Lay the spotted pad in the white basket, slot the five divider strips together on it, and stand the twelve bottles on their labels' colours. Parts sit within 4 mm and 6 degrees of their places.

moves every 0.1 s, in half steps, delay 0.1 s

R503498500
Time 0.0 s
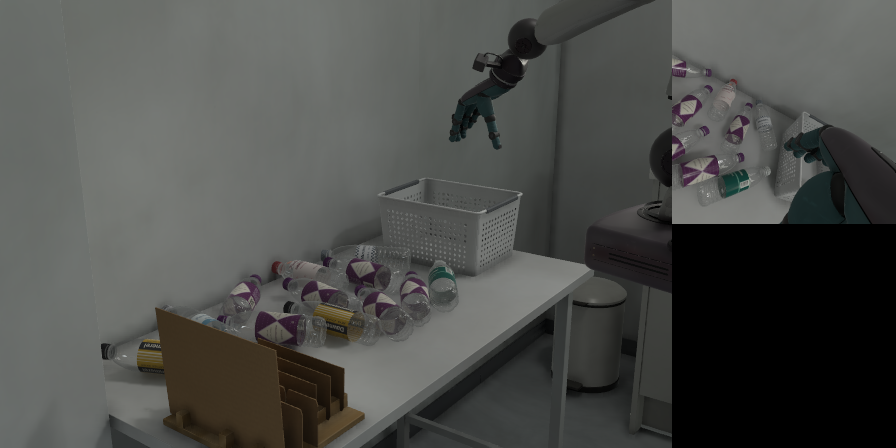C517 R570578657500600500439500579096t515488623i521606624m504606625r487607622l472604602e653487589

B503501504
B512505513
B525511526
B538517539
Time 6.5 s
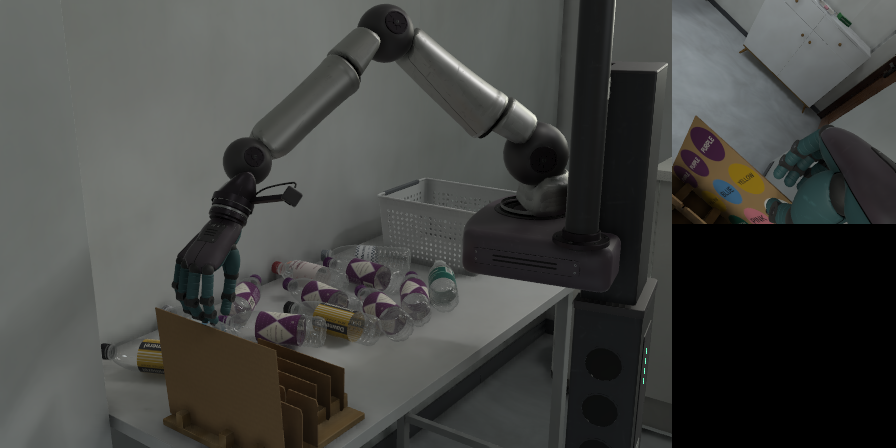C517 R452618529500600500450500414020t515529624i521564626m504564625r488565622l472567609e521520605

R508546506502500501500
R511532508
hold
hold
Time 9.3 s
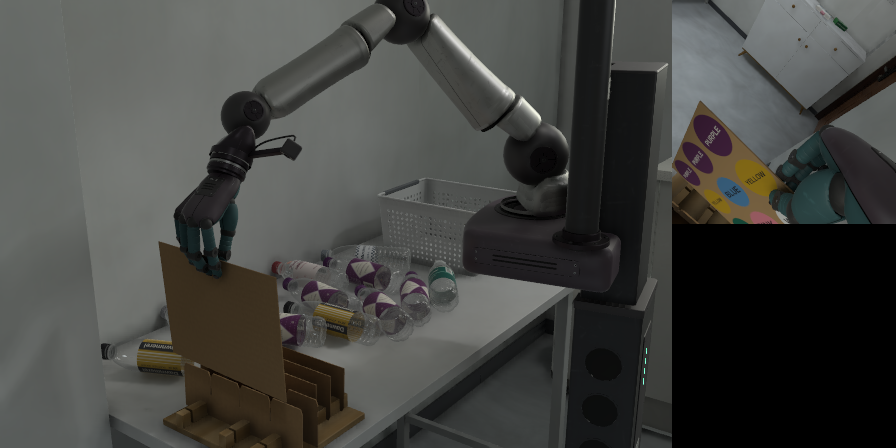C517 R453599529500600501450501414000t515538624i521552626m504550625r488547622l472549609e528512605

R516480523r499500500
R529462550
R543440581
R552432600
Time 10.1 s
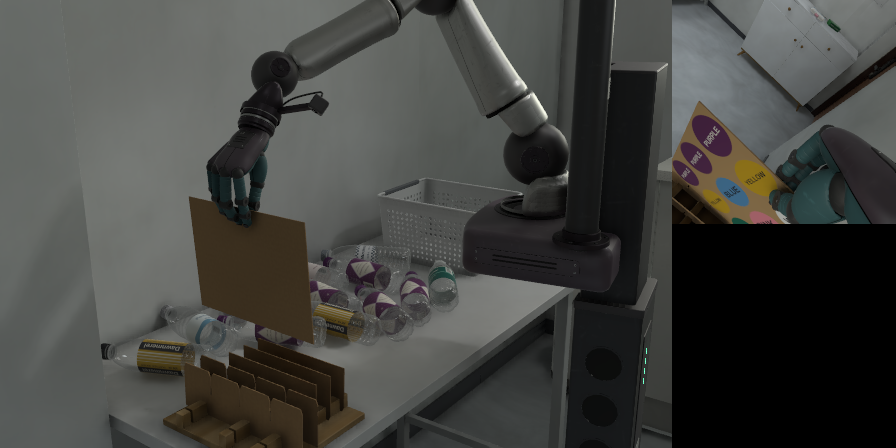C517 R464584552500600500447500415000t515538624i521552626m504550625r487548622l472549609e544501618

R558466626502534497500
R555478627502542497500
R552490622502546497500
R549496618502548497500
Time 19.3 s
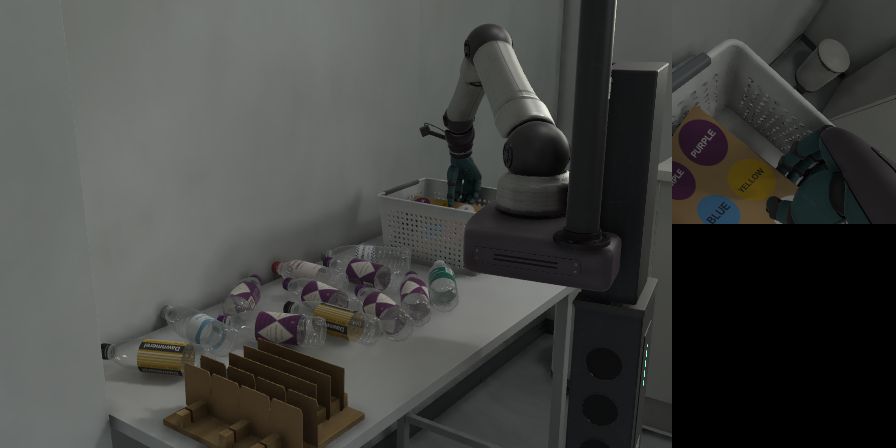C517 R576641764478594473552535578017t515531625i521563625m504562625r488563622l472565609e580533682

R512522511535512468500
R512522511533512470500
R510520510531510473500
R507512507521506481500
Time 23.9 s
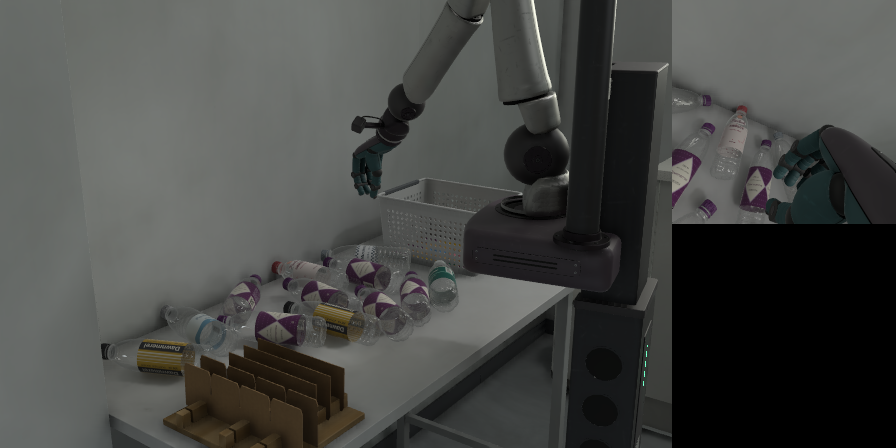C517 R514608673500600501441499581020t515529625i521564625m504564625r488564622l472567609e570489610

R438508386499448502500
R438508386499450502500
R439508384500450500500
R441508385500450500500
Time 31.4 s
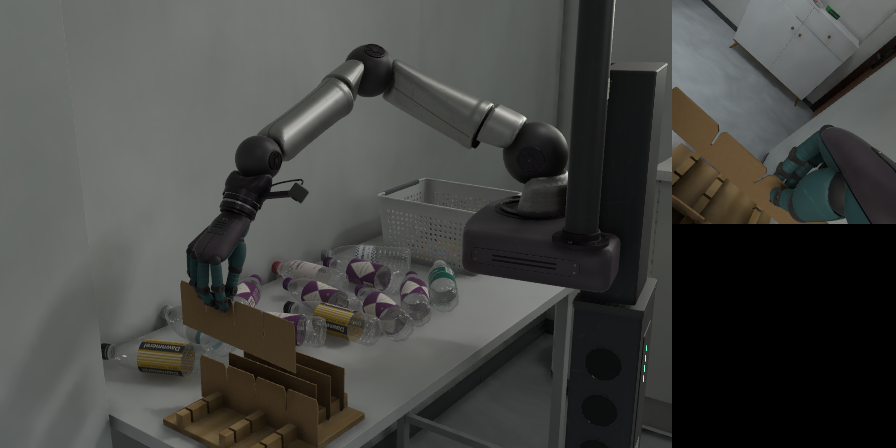C517 R453615543498600498444497417000t515541625i521555626m504554625r487550622l472550609e516537637

R544438611500538500500i500497499
R549470629500546500500
R552488634500548500500
R554496638501550498500e616410515
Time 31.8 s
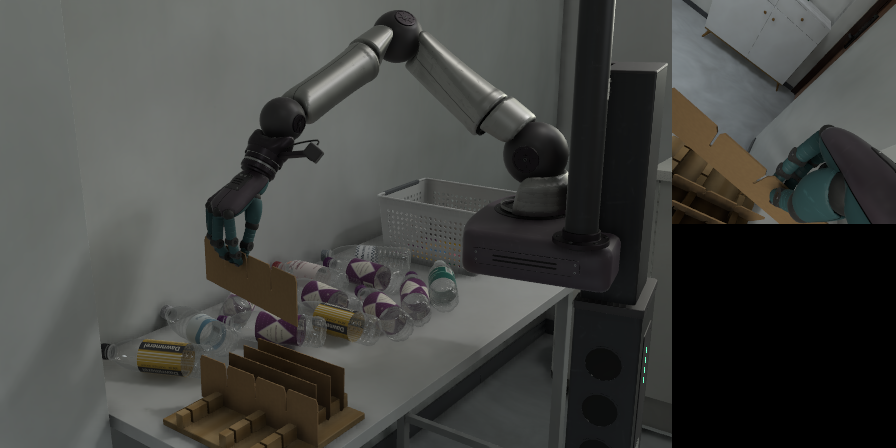C517 R459603559497600498429497430000t515540625i521555626m504554625r487550622l472550609e532522645

R556498637501550498500t500504499
R557500638501550498500
R558500636500548500500
R560500637500548500500
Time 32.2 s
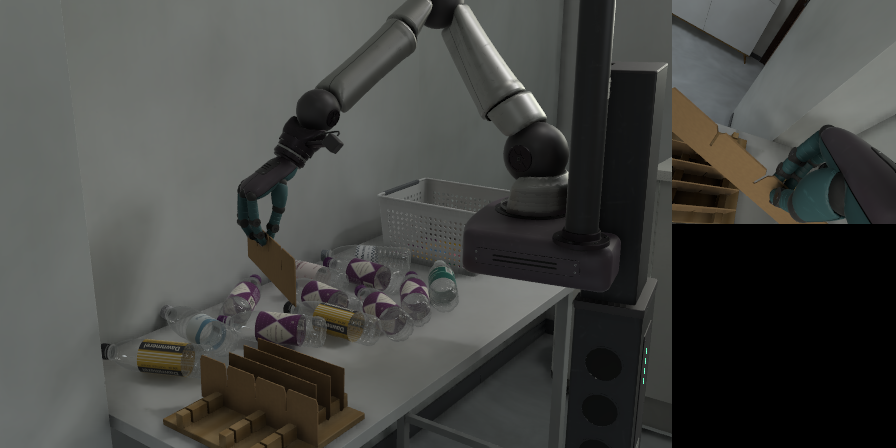C517 R468603582498600499412497453000t515540625i521555626m504554625r487550622l472550609e551507646

R561498636500550500500
R564500635501550498500e595454459
R563500632501550498500
R565500634501550498500
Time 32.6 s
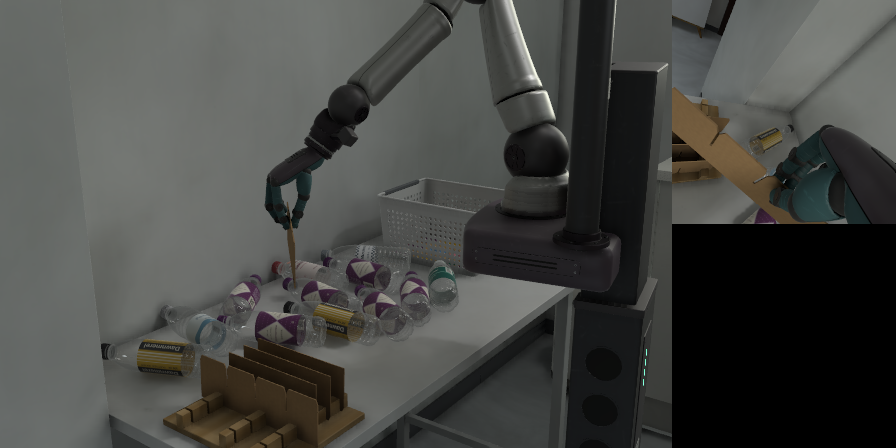C517 R478603604497600500402497479000t515540625i521555626m504554625r487550622l472550609e569496639

R566498632500550500500
R569498631500550500500
R570498630500550500500
R570498630500550500500
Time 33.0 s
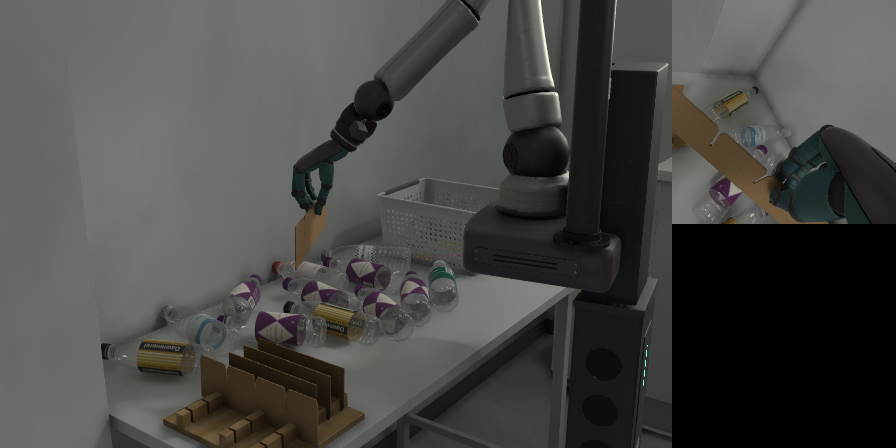C517 R488603626498600500400498508000t515540625i521555626m504554625r487550622l472550609e581491631

R573500629501550498500
R574498628501550498500
R575498626501550498500
R577498627500550500500
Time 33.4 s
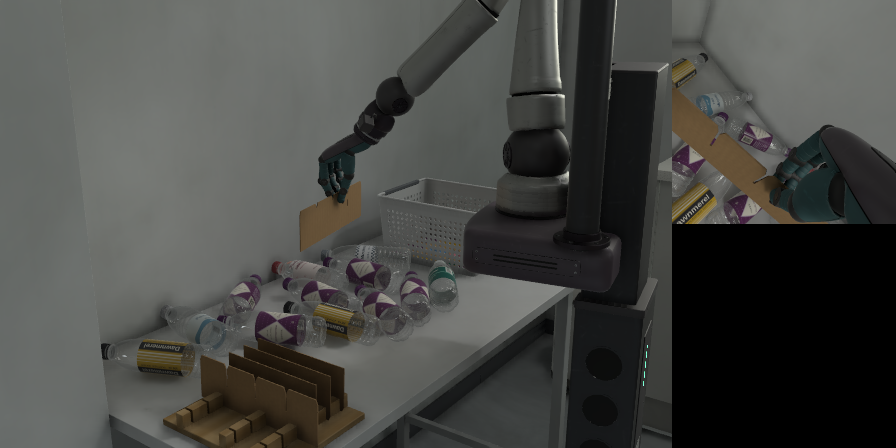C517 R500603648498600501407498536000t515540625i521555626m504554625r487550622l472550609e588489625

R578498626500550500500
R580498627500550500500e507498497
R581498625501550498500e503500502
R582498623501550498500e499502509
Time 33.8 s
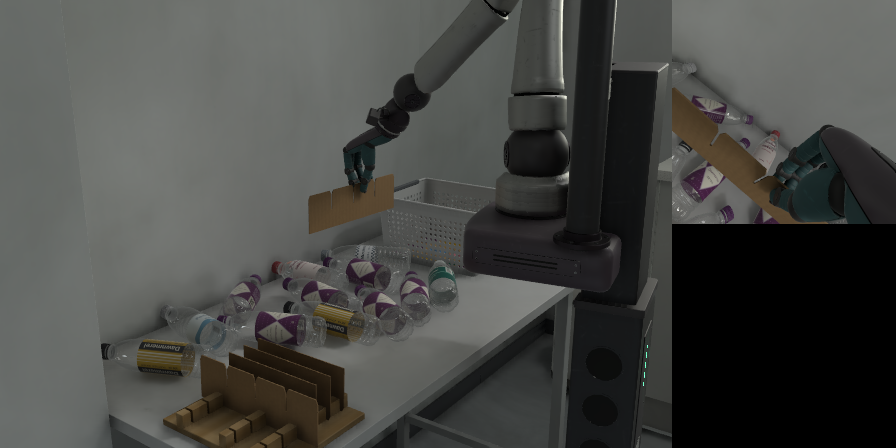C517 R512603669498600501421498561000t515540625i521555626m504554625r487550622l472550609e590489623

R583498622501550498500e496502512
R584498620503550500500
R587498620501550498500
R587498620500548500500
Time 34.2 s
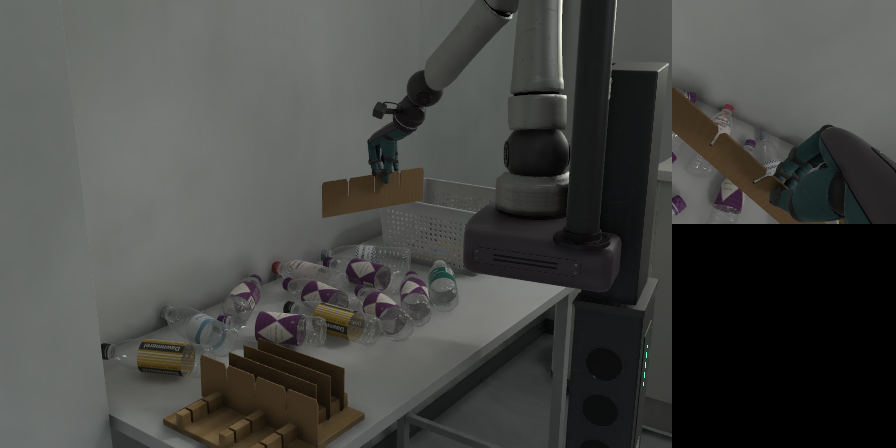C517 R526603689499600501442499581000t515540625i521555626m504554625r487550622l472550609e590489625

R588498618500548500500
R591498618500550500500
R592498616501550498500e499514546
R592498616501550498500e503518551
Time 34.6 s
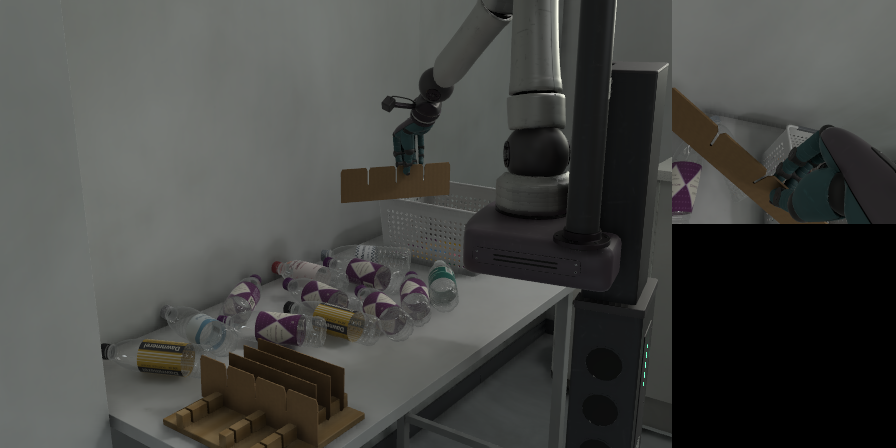C517 R540603709499600501467499594000t515540625i521555626m504554625r487550622l472550609e589491631

R593498614501550498500e504520557
R594502613503550500500e502524560
R592512609503548500500e498528565
R585540599503544500500e489538575
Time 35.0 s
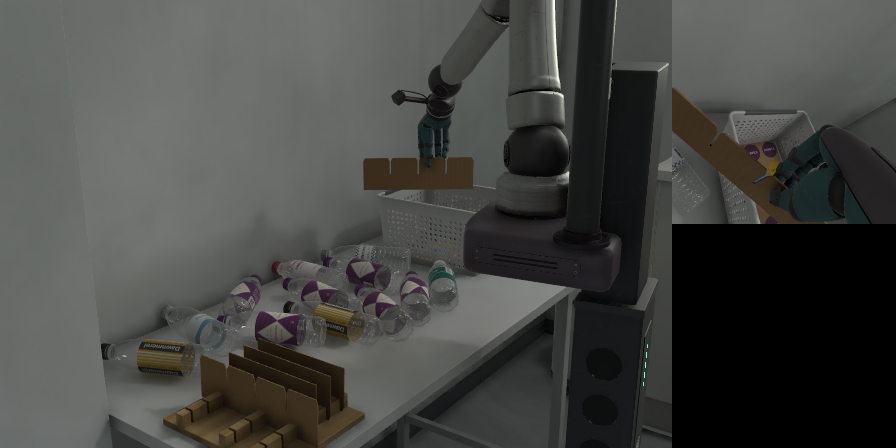C517 R555603728500600501495499600000t515540625i521555626m504554625r487550622l472550609e590494641

R572570585500538500500e475548585
R550604557500526500500e455554585
R529626532500514500500e434560581
R510636510501506498500e409564573
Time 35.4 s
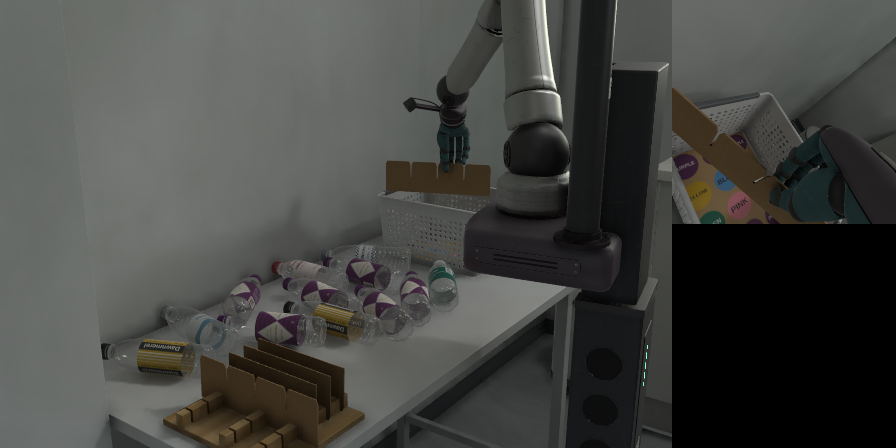C517 R568613744500600501518499598000t515540625i521555626m504554625r487550622l472550609e588501654

R503636500e407570567
R499622494e438568561
R499606494e479562558
R499586494e511554554
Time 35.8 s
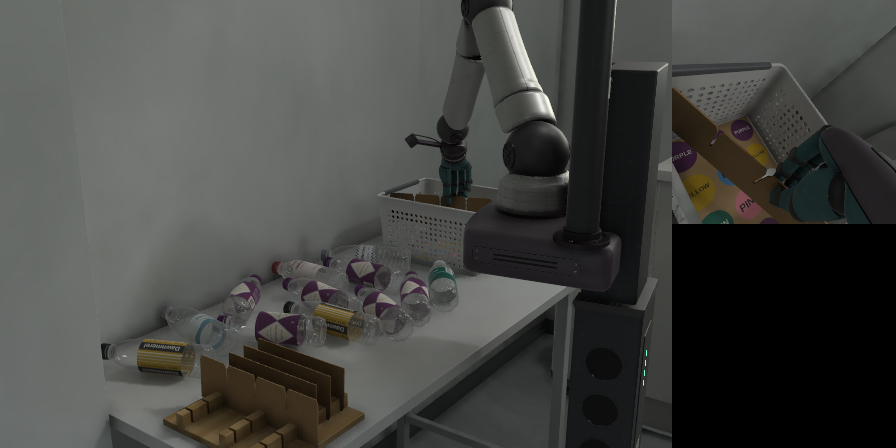C517 R569635745501600501520499598000t515540625i521555626m504554625r487550622l472550609e574512666

R499572494e523548548
R498548496e521534532
R498526496e513520516
R500506497502500501500e505506506
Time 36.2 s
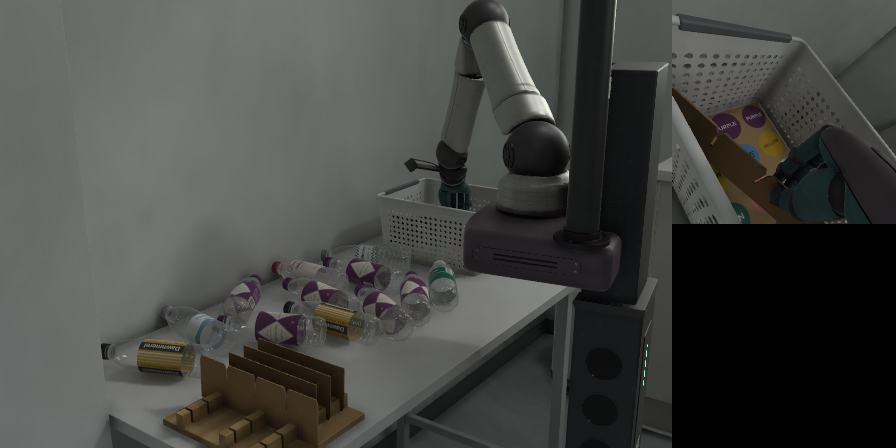C517 R569649745501600501520499598000t515540625i521555626m504554625r487550622l472550609e576521674

hold
hold
hold
hold
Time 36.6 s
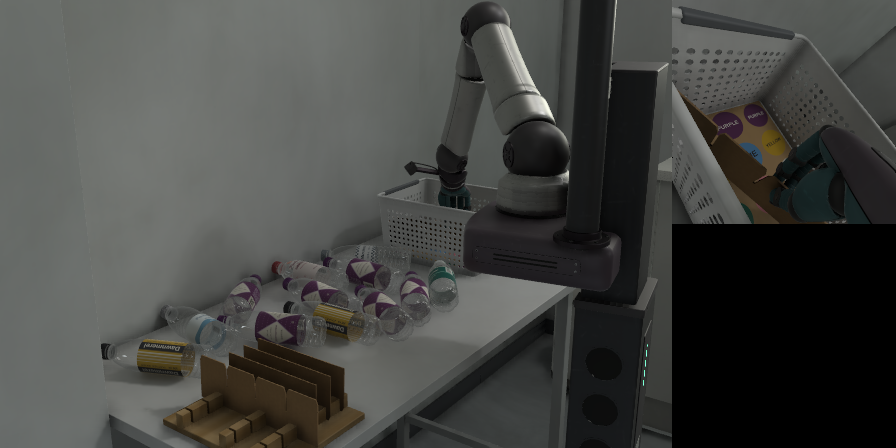C517 R569650744500600502520498598000t515540625i521555626m504554625r487550622l472550609e577521675

hold
hold
R501498496
hold
hold
R501498496
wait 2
R501498498
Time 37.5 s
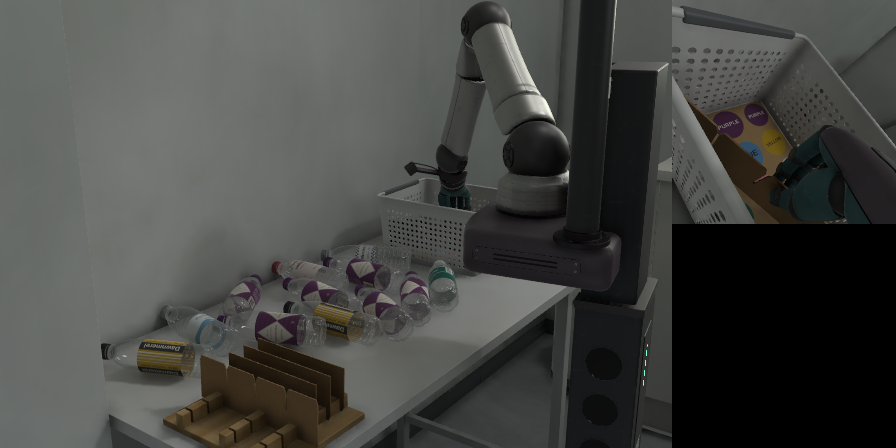C517 R569650744500600502520498598000t515540625i521555626m504554625r487550622l472550609e577521674

R501504496
R500514493497500500500
R500524490494500501500
R500524490
R500522493
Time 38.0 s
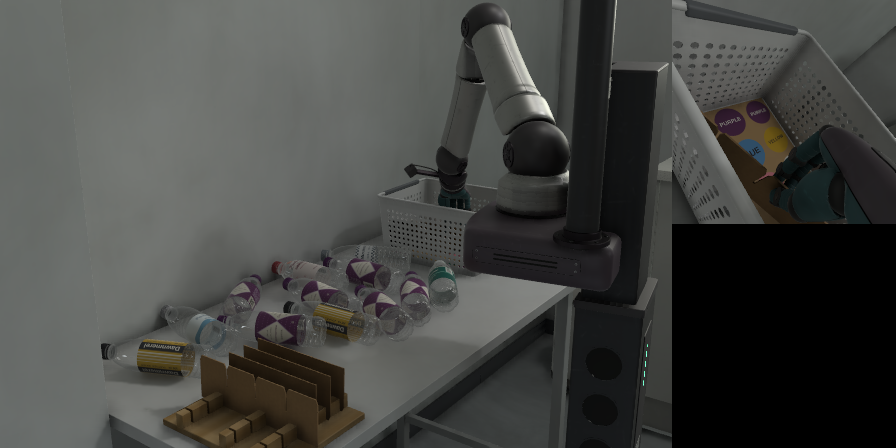C517 R569652743500600500520499598000t515540625i521555626m504554625r487550622l472550609e577522675

R499518494
R501514496
R500508493
R499502492
